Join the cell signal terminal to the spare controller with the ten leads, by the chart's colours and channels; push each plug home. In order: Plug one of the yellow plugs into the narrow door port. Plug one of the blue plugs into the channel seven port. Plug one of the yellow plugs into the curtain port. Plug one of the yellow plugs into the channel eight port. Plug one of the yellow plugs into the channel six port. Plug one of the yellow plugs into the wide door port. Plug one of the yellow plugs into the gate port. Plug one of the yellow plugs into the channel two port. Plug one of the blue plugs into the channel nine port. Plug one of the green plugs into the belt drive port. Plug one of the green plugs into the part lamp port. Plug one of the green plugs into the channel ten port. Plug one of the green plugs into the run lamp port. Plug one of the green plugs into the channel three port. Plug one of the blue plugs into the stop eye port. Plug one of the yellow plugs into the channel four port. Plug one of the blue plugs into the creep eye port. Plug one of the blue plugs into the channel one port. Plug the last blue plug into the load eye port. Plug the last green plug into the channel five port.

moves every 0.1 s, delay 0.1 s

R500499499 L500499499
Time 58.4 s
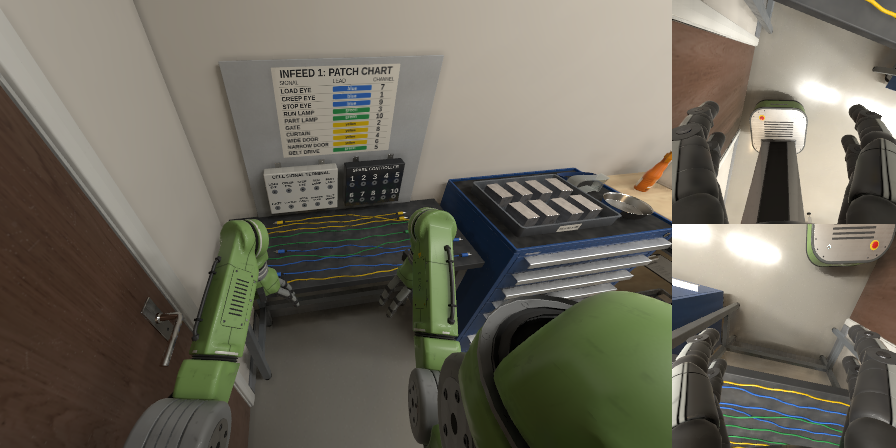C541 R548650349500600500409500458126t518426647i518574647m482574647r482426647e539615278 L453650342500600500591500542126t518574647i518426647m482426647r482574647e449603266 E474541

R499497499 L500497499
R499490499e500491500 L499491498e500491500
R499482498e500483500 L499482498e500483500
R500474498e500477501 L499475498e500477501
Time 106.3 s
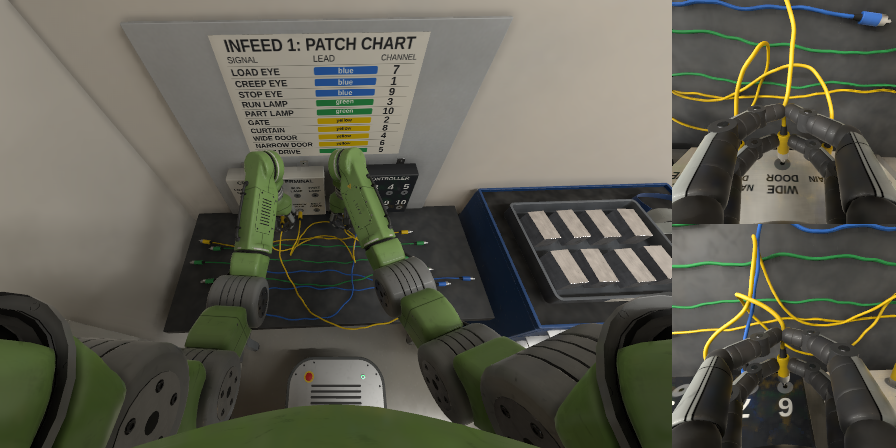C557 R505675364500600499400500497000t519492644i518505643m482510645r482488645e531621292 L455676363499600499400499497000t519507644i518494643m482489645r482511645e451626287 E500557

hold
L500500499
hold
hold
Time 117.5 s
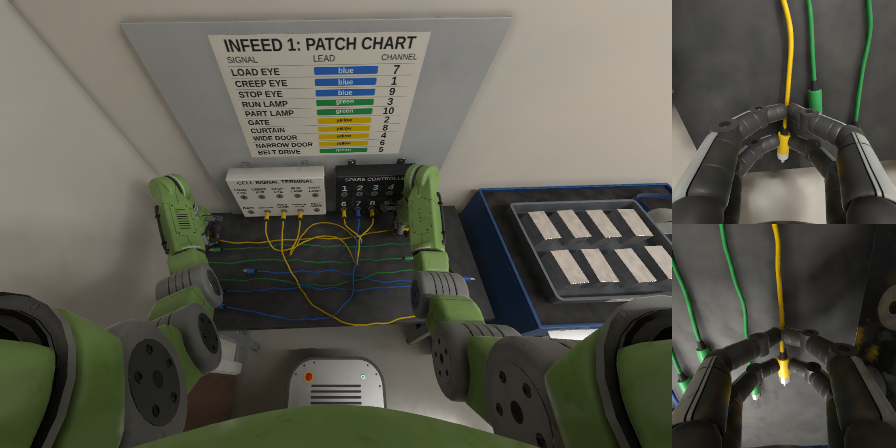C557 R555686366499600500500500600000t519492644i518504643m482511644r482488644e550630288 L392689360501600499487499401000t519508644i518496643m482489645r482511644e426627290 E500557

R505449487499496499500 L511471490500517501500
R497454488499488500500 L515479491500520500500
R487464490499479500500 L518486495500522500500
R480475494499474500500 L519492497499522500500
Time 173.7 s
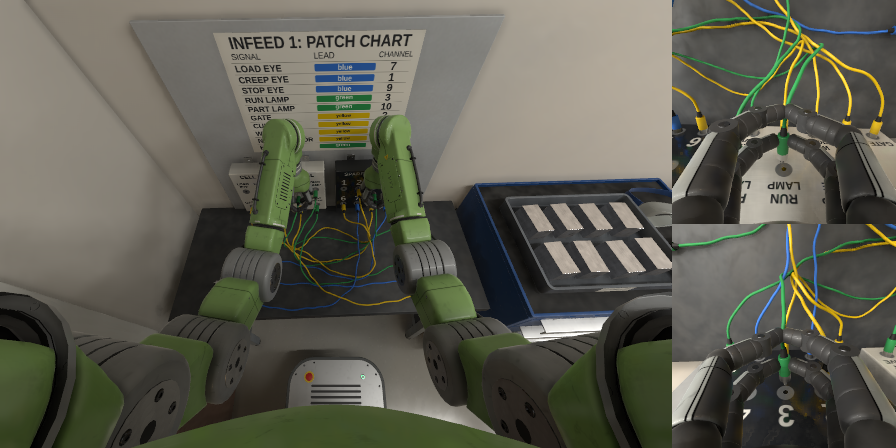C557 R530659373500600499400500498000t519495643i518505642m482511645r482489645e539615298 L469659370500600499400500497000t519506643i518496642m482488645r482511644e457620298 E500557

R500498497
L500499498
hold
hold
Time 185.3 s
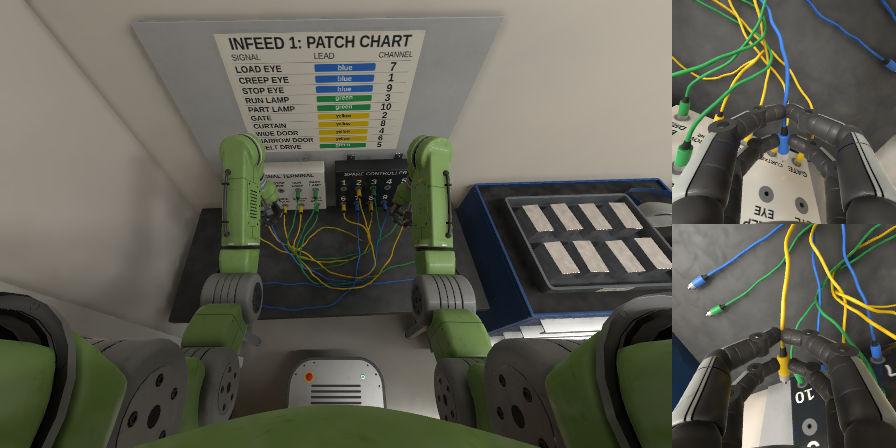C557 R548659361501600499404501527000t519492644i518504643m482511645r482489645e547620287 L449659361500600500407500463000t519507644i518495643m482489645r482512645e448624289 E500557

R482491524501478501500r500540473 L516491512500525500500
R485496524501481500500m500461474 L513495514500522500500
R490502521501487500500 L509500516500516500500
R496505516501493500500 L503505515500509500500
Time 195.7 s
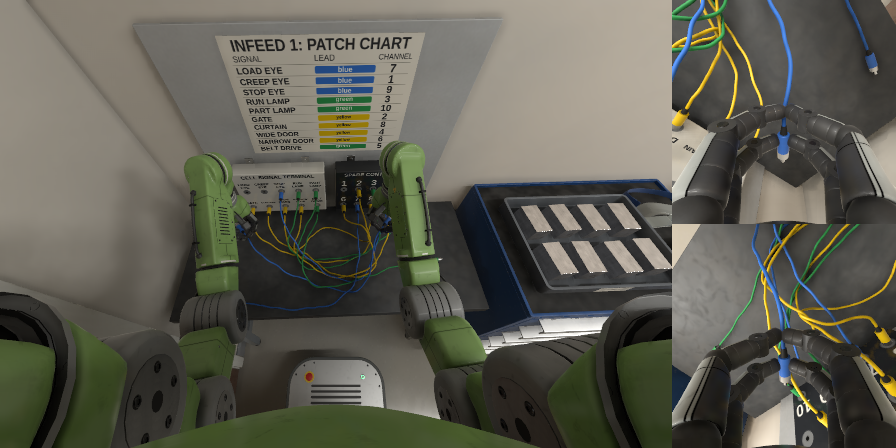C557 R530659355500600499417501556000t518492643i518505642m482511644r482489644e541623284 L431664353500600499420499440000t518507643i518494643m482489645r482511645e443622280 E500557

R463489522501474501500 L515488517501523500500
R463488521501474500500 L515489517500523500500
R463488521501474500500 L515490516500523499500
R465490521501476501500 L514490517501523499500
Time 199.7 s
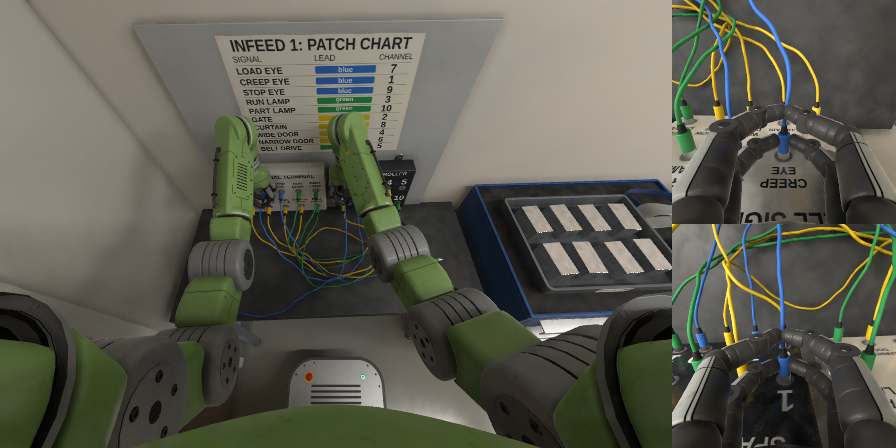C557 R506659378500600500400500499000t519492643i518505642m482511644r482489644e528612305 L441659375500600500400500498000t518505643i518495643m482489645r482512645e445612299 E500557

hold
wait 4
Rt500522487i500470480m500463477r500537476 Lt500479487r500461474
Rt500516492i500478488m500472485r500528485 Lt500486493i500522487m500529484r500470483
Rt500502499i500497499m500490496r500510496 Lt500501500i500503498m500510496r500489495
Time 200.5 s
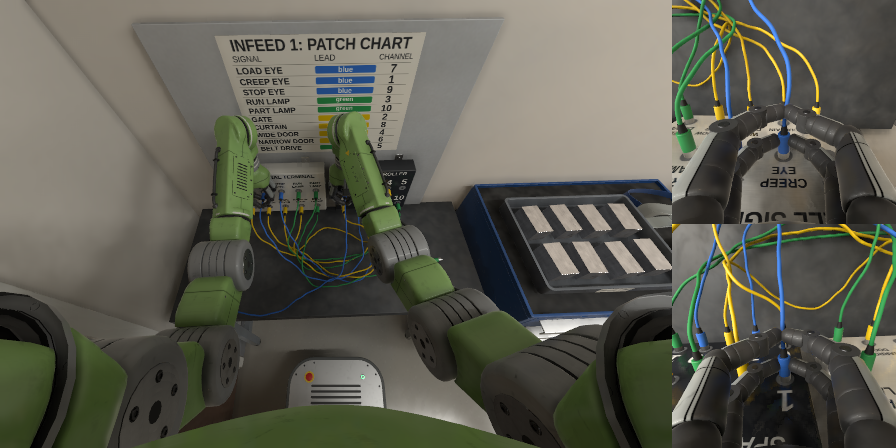C557 R506659377500600500400500499000t519492644i518505642m482511645r482489645e528612305 L441659375500600500400500498000t518505643i518495643m482489645r482512645e445612299 E500557

Rt500492503i500511504m500504502r500496502 Lt500511503i500489503m500495501r500504501
Rt500491503i500513504m500506502r500494502 Lt500513504i500486504m500493502r500506502
Rt500491503i500514504m500506502r500494502 Li500486504m500493502r500506501
Rt500496501i500506501m500505501 Lt500504501i500494502m500496501
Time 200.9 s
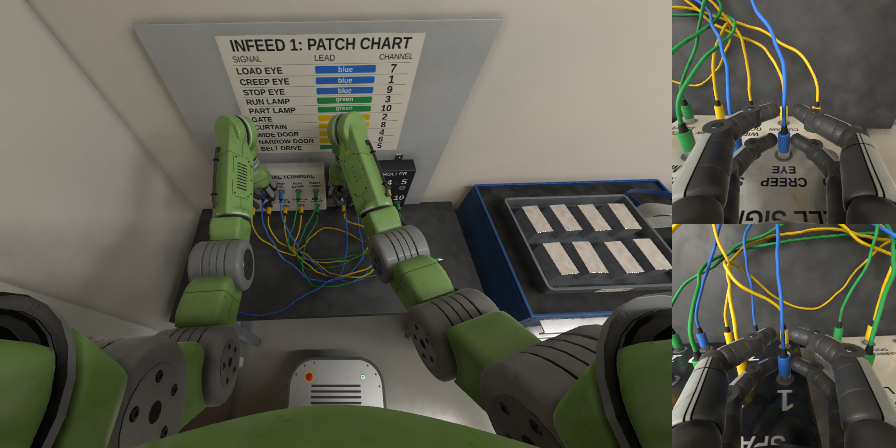C557 R506659377500600500400500499020t519482647i518518647m482517647r482483647e528612305 L441659375500600500400500498020t518518647i518482647m482482647r482518647e445612299 E500557

Rt500499500i500501500m500502500r500499500 Lm500499500r500501500
R501498498500501500500m500500499 L500498498t500499500
R501491494500502500500t500501500m500499500 L500493495500499500500
R503484489500504500500 L500487490500497500500
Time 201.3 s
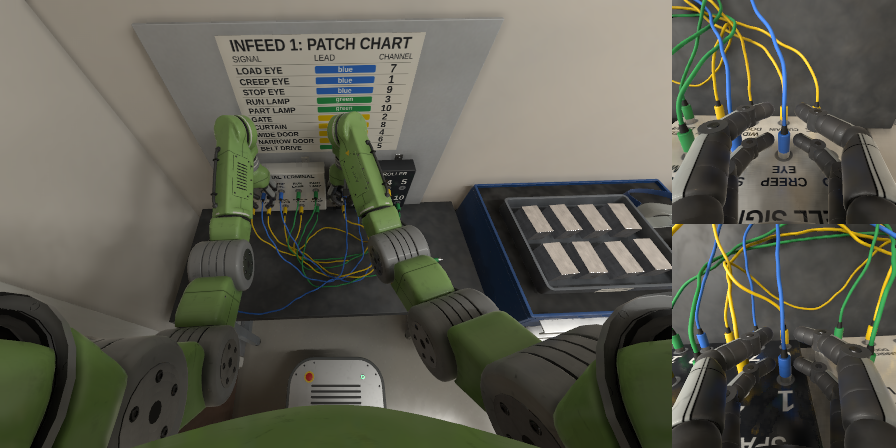C557 R506658377500600500400500501020t519482647i518518647m482518646r482482647e528612304 L441658375500600500400500498020t518518647i518482647m482482647r482518647e445611299 E500557

R512484484500509500500 L497485482500493500500
R522488480500516500500 L493488474500489500500
R532495479500522500500 L488498468500484500500
R537501479499525500500 L483507464499480500500
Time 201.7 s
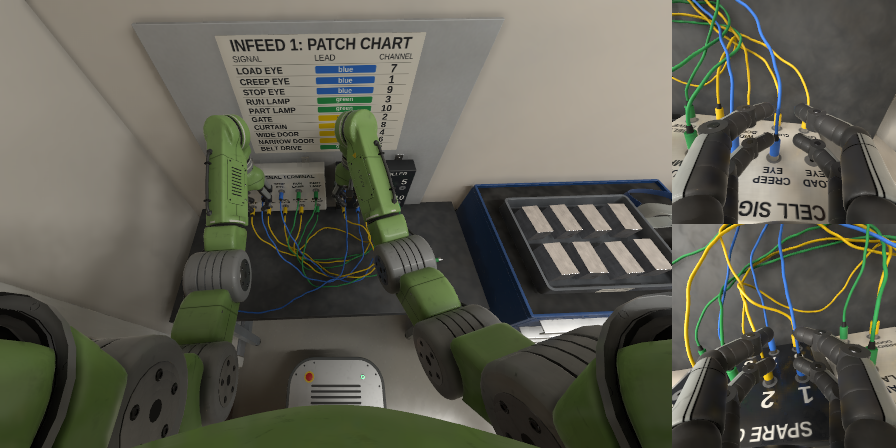C557 R513653370500600501402500521019t519483647i518518647m482518647r482483647e532615298 L438654366500600501401500483019t518517647i518482647m482482647r482518647e444613291 E500557

R540505480499525500500 L480513463499478500500
R540506481499526500500 L479514464499477500500
R540506482499526500500 L479516463499477500500e497513469
R540507481499526499500e510505492 L479517461499478500500e498510468
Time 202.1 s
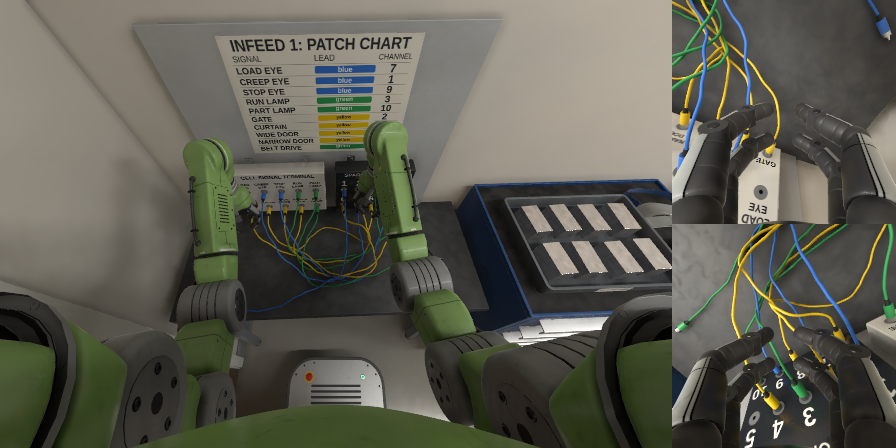C557 R529656362499600500416499555019t519483647i518518647m482518647r482482647e540621290 L429660351500600500412500453019t518517647i518482647m482482647r482518647e442620278 E500557

R540509480499526499500 L481518461499480500500
R541513480500525500500 L482520461499481500500
R542518481500525500500 L484522462499482500500
R542524482499524500500 L485523463499484500500
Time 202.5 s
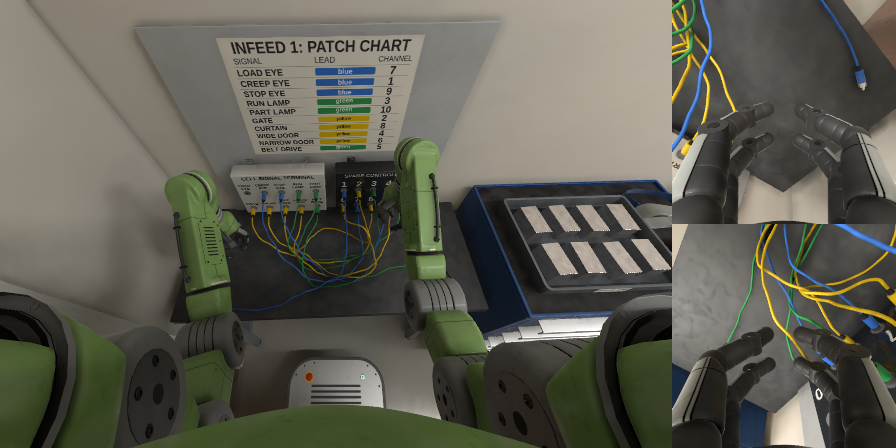C557 R546662355499600500442499581019t519483647i518518647m482518647r482482647e547627283 L421669336501600500429501430019t518517647i518482647m482482647r482518647e442627264 E500557

R540529483499522500500 L486525464498485500500
R539533484499520500500 L486525464498486500500
R538534485500519500500 L487525464499486500500
R536534485500519501500 L487525464500486500500
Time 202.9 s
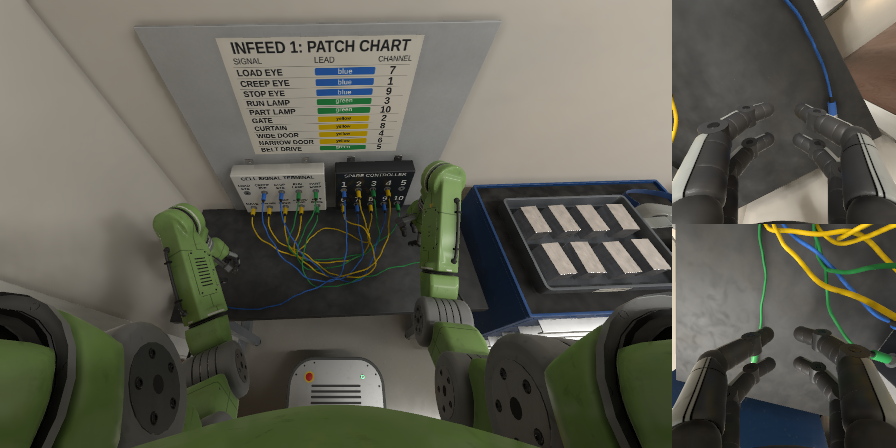C557 R564677347498600499472500596019t519483647i518518647m482518647r482482647e552636276 L414681319502600499447500415019t518517647i518482647m482482647r482518647e445633252 E500557

R534532485500518501500 L488524466499487500500
R532530486500516500500 L489520469499489500500
R525523489500513500500 L491515477500492500500
R517515493500509500500 L494511484500494500500
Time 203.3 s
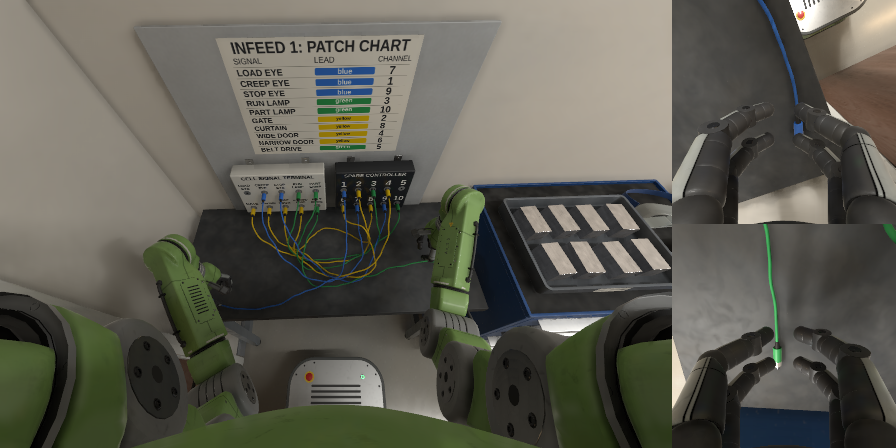C557 R576688343496600499494500600019t519483647i518518647m482518647r482482647e554640271 L410689308503600499460500408019t518517647i518482647m482482647r482518647e449636245 E500557

R509508496 L497506492
hold
hold
hold
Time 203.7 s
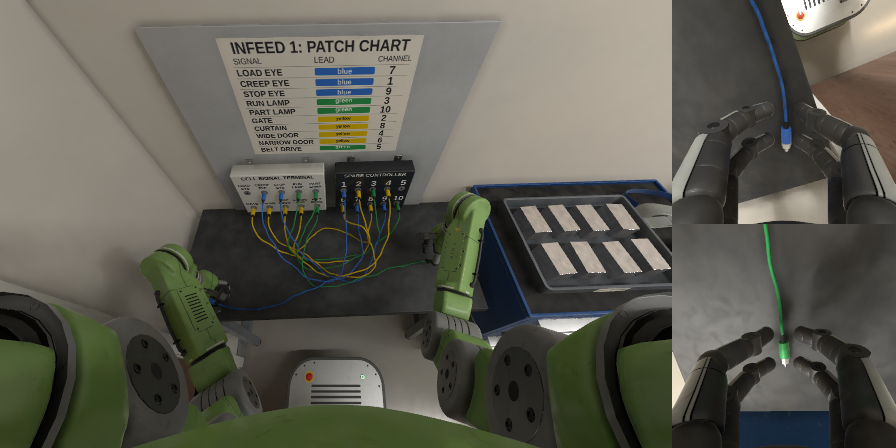C557 R577690342496600499496500600019t519483647i518518647m482518647r482482647e555641270 L409690307503600499462500408019t518517647i518482647m482482647r482518647e450636244 E500557

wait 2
R499499499
hold
R499499499
hold
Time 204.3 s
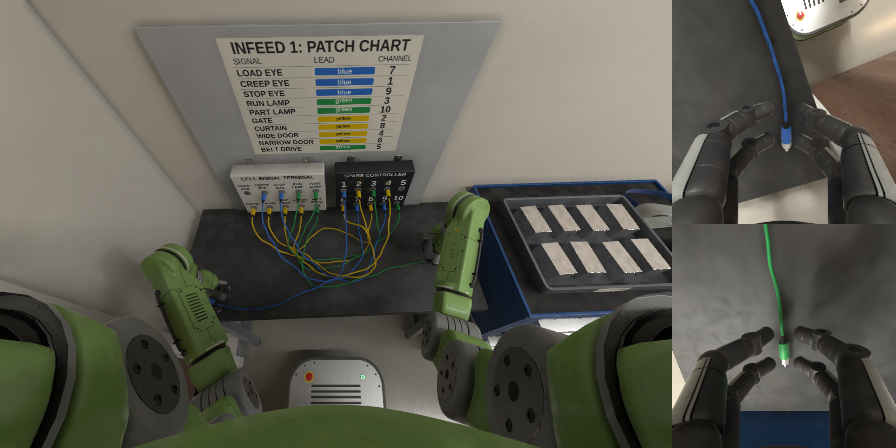C557 R577690342497600499495500600019t519483647i518518647m482518647r482482647e555641270 L409690307502600499462500408019t518517647i518482647m482482647r482518647e450636244 E500557

hold
hold
R500505498500498500500 L496505499500498500500
R499511498500496500500 L493511500500496500500
R499515498500496500500 L493515500500496500500
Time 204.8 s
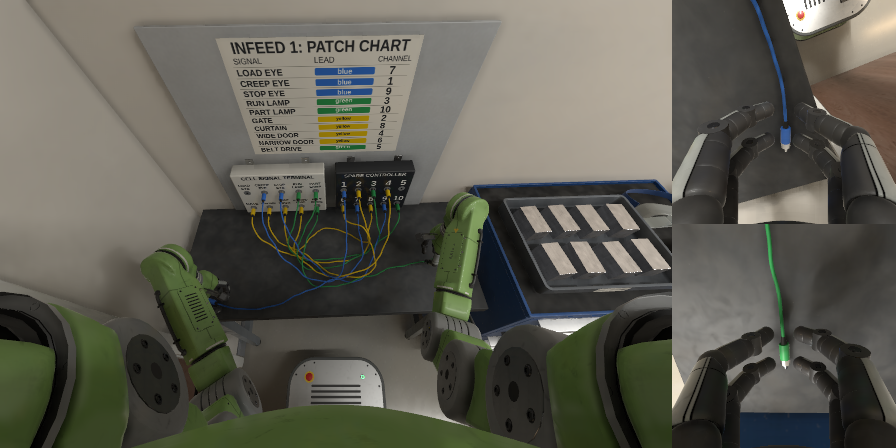C557 R577692342497600499493501600019t519483647i518518647m482518647r482482647e555641270 L408692307502600499464500407019t518517647i518482647m482482647r482518647e449637245 E500557

R499516498 L495517500500497500500
R500515498501499500500 L497515499
R500512499t500502500i500497500m500498500r500502500 L499512499t500498500i500503500m500503500r500497500
R500508499t500505498i500494498m500494498r500506498 L500508499t500495498i500507498m500506498r500494498
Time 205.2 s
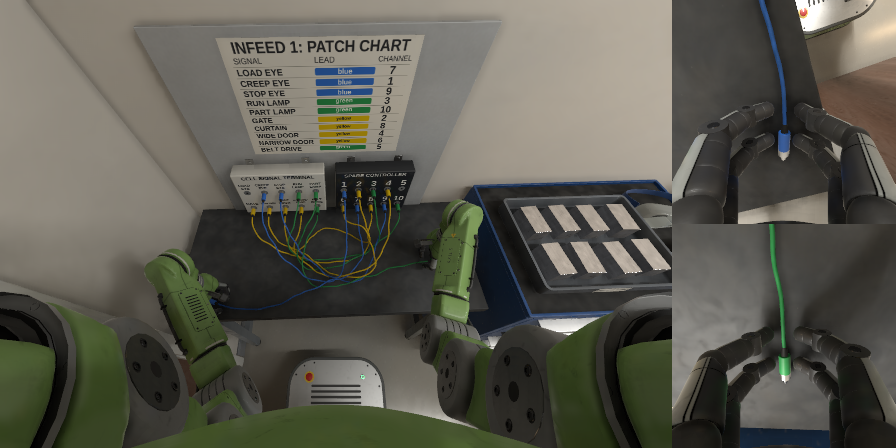C557 R577698341497600500490500600018t519483647i518517647m482517647r482483647e554642269 L406698307503600499467500406018t518517647i518483647m482483646r482517647e449638245 E500557

R500506498t500510496i500487495m500487495r500514495 L501506498t500490496i500515494m500514495r500486495
Rt500516493i500478490m500477490r500523490 Lt500483493i500523489m500523490r500476490
Rt500522488i500470482m500467482r500532482 Lt500478488i500531481m500532481r500467481
Rt500523486i500469479m500462475r500538476 Lt500476486i500532478m500538476r500462476
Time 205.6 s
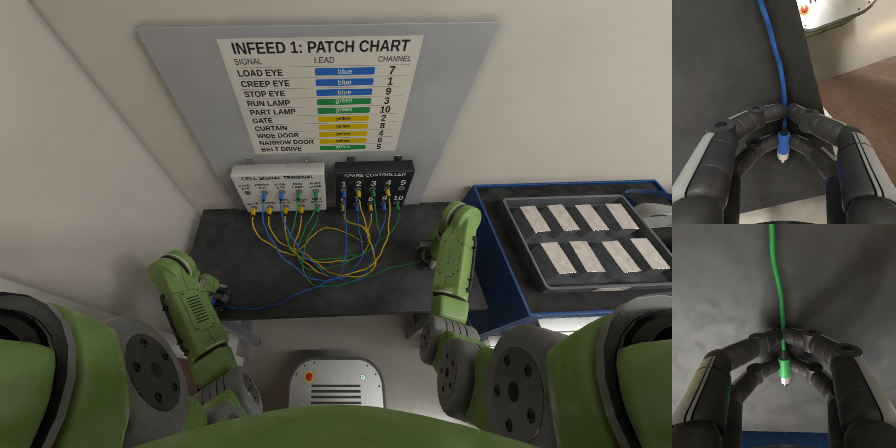C557 R577699342497600500490499600000t519492644i518506643m482512644r482488644e554642269 L406699308502600499467500406000t518508644i518493643m482488644r482512644e449639246 E500557

Rt500523486i500469479m500462476 Li500532478
hold
hold
hold
Li500532478
hold
hold
hold
hold
Lr500462476
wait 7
R500493499499500500500 L502495499
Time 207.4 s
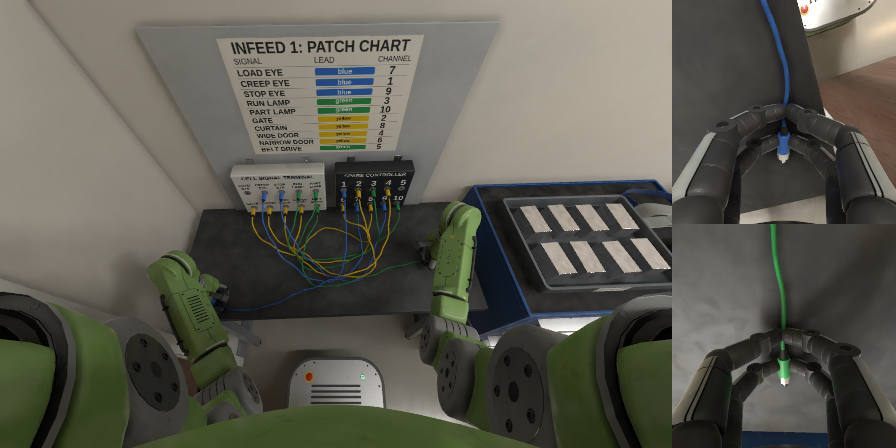C557 R577699342497600500490500600000t519493644i518505642m482511644r482488644e554642269 L406699308502600499467500406000t518507644i518494643m482489644r482511644e449639245 E500557

R499482500500499499500 L502485500500500500500
R497469505501494498500 L502473506501503501500
R493463508500488498500t500523486m500462475r500538475 L503466512501506502500t500477486m500538475
R489462513500481499500 L507466523500512501500
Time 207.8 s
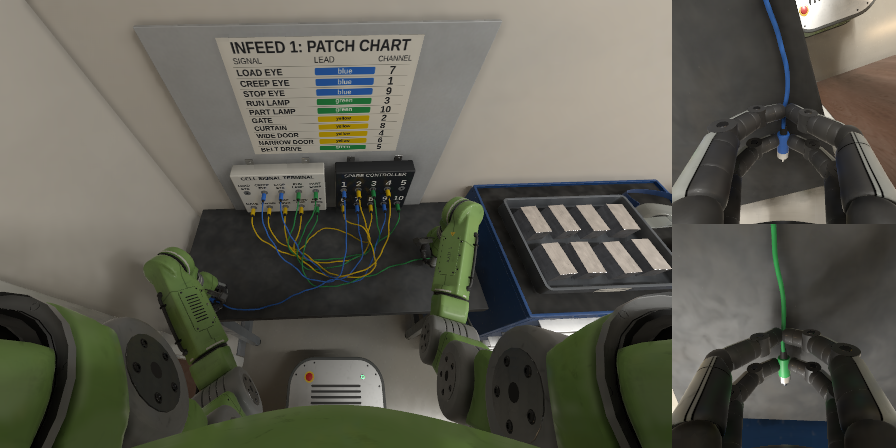C557 R575688343500600500482500598000t519493644i518505642m482511645r482488645e554641270 L407689310500600500463500407000t518507644i518494643m482488645r482511645e448637245 E500557

R486466518500475500500 L510469534500516500500
R485469521499473500500 L511471541500519500500
R485471521499473500500 L511471542500519500500
R486472520500473500500 L512471541500520499500
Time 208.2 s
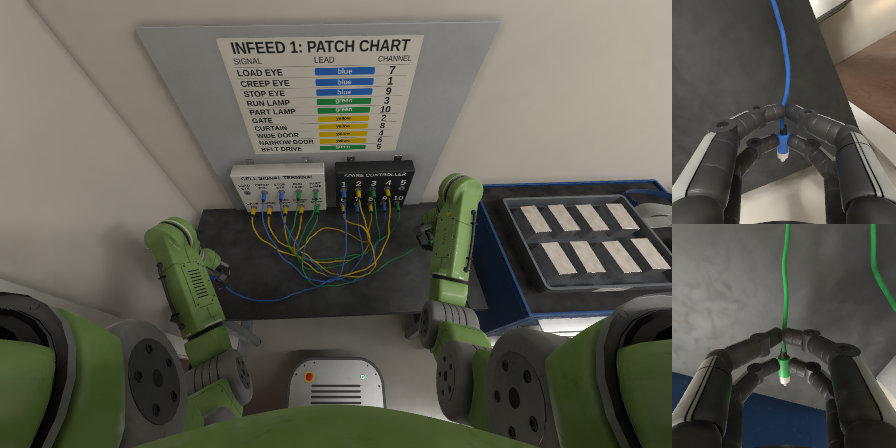C557 R570677350500600500452500588000t519493644i518505642m482511645r482488645e554635280 L411678324499600500443499418000t519507644i518494643m482489645r482511645e443632258 E500557

R486475517500473500500 L512472541500522499500
R485478515500473500500 L513474540501523500500
R485480515500473501500 L515476539501524500500
R485482515500473501500 L515480538501525500500
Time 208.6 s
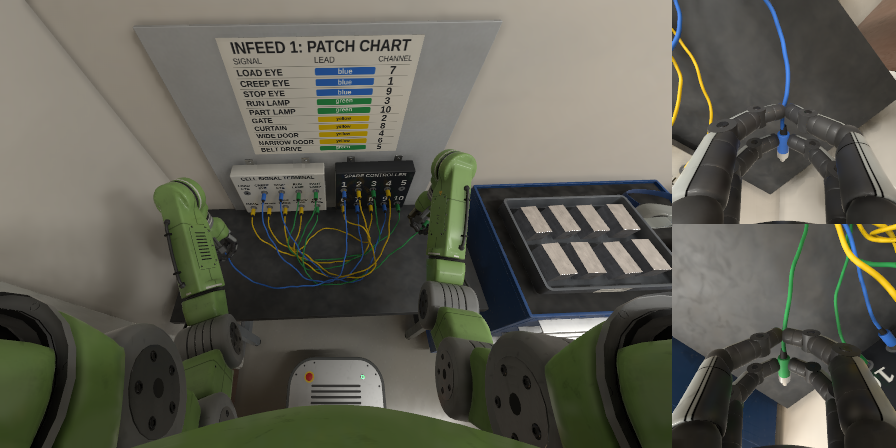C557 R564667358500600500422501562000t519493644i518505642m482511645r482488645e553628287 L417668341499600499421499439000t519507644i518494643m482489645r482511645e440625272 E500557

R485485515500473500500 L515483537501525499500
R485487514500473500500 L515485535501525499500
R485487514501473500500 L515486534501524500500
R486490515501475500500i500469479 L513490533501522500500
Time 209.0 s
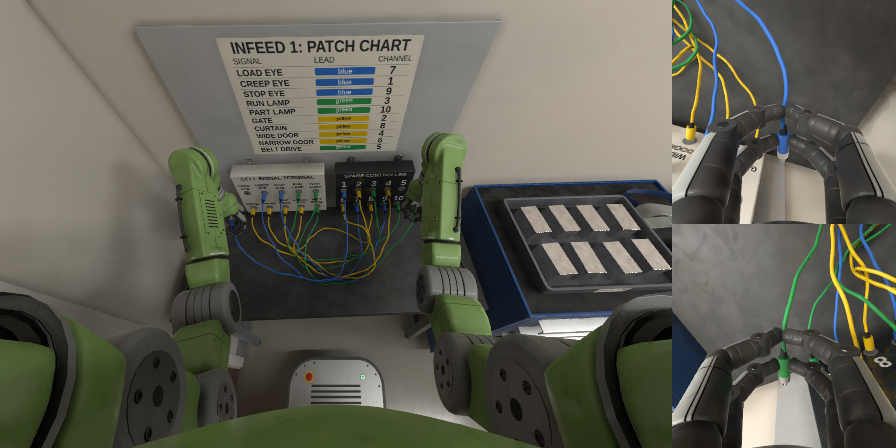C557 R557660365500600500403500523000t519493644i518505642m482511645r482488645e551623292 L424660358500600499403500476000t519507644i518494643m482489645r482511645e440618285 E500557

R488494516500478500500 L511494531501519500500
R492500516500484501500 L506500525501513500500
R496504515501490501500 L502504517501507500500
R499504509501496500500 L500504508501503500500
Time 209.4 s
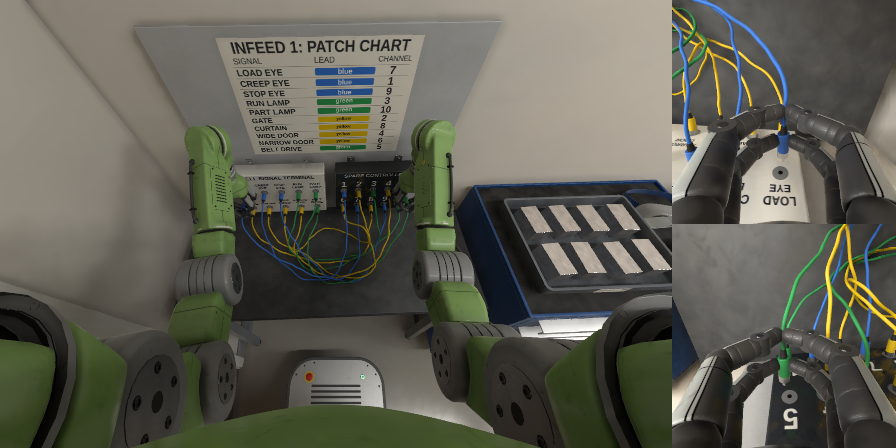C557 R554660372500600499400500500000t519493644i518505642m482511645r482488645e550619298 L427660368500600499400500495000t519507644i518494643m482489645r482511645e440614295 E500557

Re499490503
R501499498
L499499497
hold
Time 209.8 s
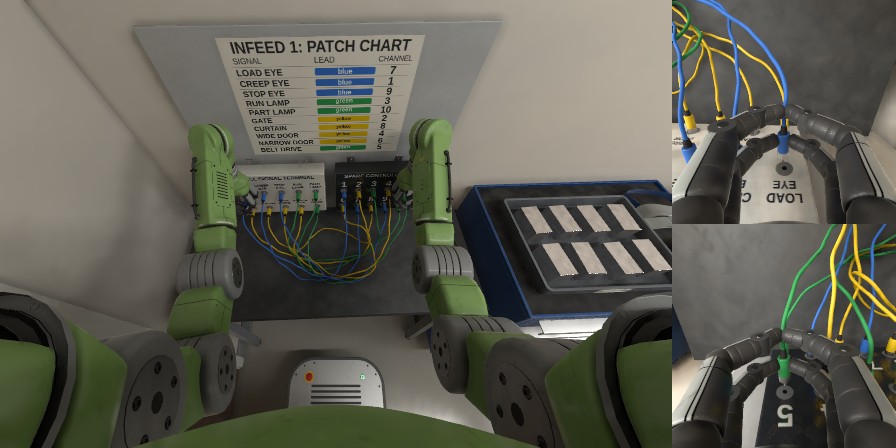C557 R554660373500600500400500498000t519493644i518505642m482511645r482488645e550619299 L427660370500600500400500497000t519507644i518494643m482489645r482511645e440614295 E500557

hold
hold
hold
hold
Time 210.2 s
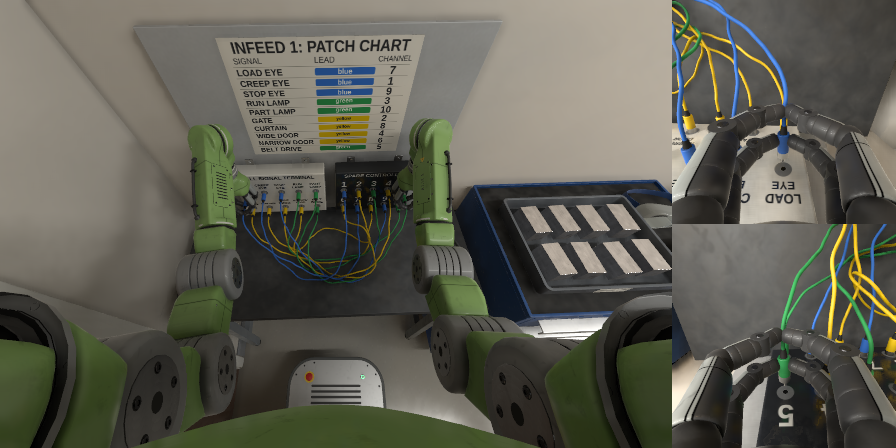C557 R554661373500600500400500498000t519493644i518505642m482511645r482488645e550619299 L427661370500600500400500497000t519507644i518494643m482489645r482511645e440614295 E500557

hold
hold
hold
hold
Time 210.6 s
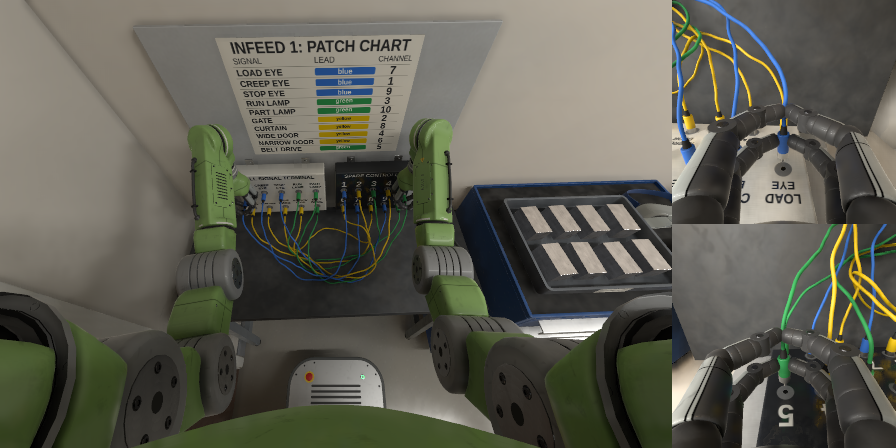C557 R554660373500600500400500498000t519493644i518505642m482511645r482488645e550619299 L427661370500600500400500497000t519507644i518494643m482489645r482511645e440614295 E500557

hold
hold
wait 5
Rt500524485e499493502
hold
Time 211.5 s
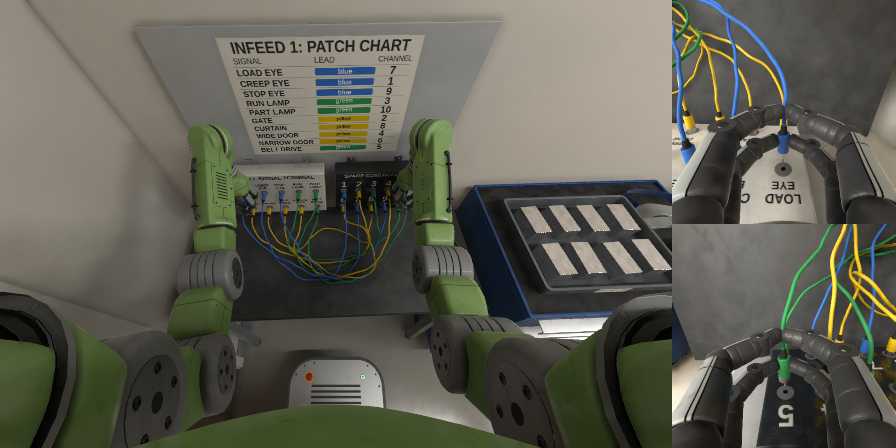C557 R554661373500600500400500498000t519493644i518505642m482511645r482488645e550618299 L427661370500600500400500497000t519507644i518494643m482489645r482511645e440614295 E500557

hold
Rr500539475
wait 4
R499498501 L500498501
R499497503 L499497504500501500500
